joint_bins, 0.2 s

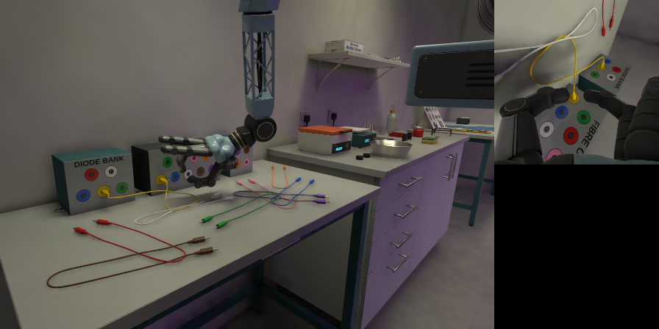R joints -11 66 -16 109 -55 -65 0, 771 157 80, 51 66 -54, 9 59 80, 23, tips 0 -25 158, 30 123 159, 0 22 160, -30 125 157. Torso joints 710. Camera 68 702 330, 62 -74 -24, -76 -65 2

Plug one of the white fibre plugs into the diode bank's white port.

117 116 131 157 171 145 110 38 128 128 128 128 128 128 128 128 128 128 128 128 128
